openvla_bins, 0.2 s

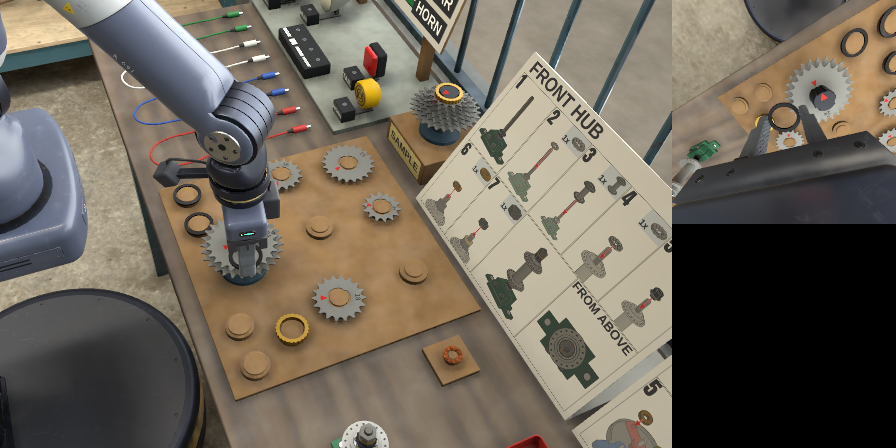R -120 36 879, -6 64 77, -22 -76 61, 43. Base. Camera 828, 7 -63 -77

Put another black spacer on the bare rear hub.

122 106 148 128 128 128 73 128 128 128
